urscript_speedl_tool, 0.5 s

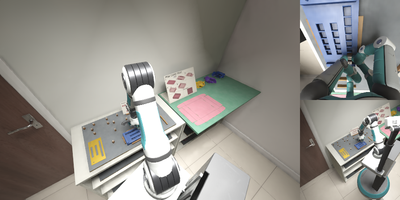R -103 800 538, 7 100 0, 43 -3 90, 28, tips 0 28 100, 25 -8 109, 7 8 146, -16 22 108, -11 -5 146. Base. Camera 854, 0 67 74, 100 0 0

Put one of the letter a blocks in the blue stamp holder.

speedl(in_tool([0.000, 0.000, 0.000, 0.00, 0.00, 0.00]), a=5)
rq_move(201)
set_thumb([0.000, 0.000, 0.000])
set_index([0.000, 0.000, 0.000])
set_middle([0.023, 0.026, 0.009])
set_ring([0.000, 0.000, 0.000])
set_little([-0.030, -0.014, 0.008])
set_base([0.000, 0.000, 0.000])
